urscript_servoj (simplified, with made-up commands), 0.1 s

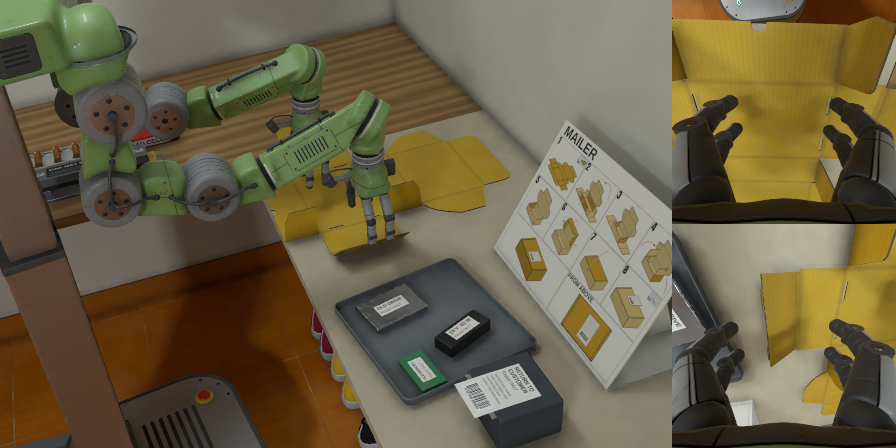R joints 8 -14 77 46 62 -140 -34, 510 -223 100, 1 13 -99, 13 98 14, 101, tips 18 -59 147, 18 59 147, -18 58 147, -18 -59 147. L joints -18 -3 60 50 58 -145 -21, 497 60 71, -7 1 -100, 13 99 0, 102, tips 19 59 146, 18 -59 147, -18 -60 147, -18 58 147. Torso joints 707. Base. Camera -62 -1528 1134, 29 75 -59, 90 -42 -10
right: servoj([0.1381, -0.2356, 1.3383, 0.7965, 1.0806, -2.4375, -0.5947])
right: rq_move(50)
right: set_thumb([0.018, -0.059, 0.147])
right: set_index([0.018, 0.059, 0.147])
right: set_middle([-0.018, 0.058, 0.147])
right: set_ring([-0.018, -0.059, 0.147])
left: servoj([-0.3140, -0.0512, 1.0549, 0.8734, 1.0186, -2.5322, -0.3715])
left: rq_move(49)
left: set_thumb([0.019, 0.059, 0.146])
left: set_index([0.018, -0.059, 0.147])
left: set_middle([-0.018, -0.060, 0.147])
left: set_ring([-0.018, 0.058, 0.147])
set_torso([0.707])
set_base([0.000, 0.000, 0.0000])

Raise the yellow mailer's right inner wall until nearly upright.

right: servoj([0.1638, -0.2415, 1.3210, 0.8133, 1.0856, -2.4186, -0.6298])
right: rq_move(79)
right: set_thumb([0.018, -0.054, 0.147])
right: set_index([0.018, 0.047, 0.147])
right: set_middle([-0.018, 0.046, 0.147])
right: set_ring([-0.018, -0.048, 0.147])
left: servoj([-0.3172, -0.0567, 0.9835, 0.9156, 0.9598, -2.4563, -0.4274])
left: rq_move(53)
left: set_thumb([0.019, 0.061, 0.147])
left: set_index([0.018, -0.058, 0.147])
left: set_middle([-0.018, -0.058, 0.147])
left: set_ring([-0.018, 0.055, 0.147])
set_base([0.000, 0.000, -0.0001])
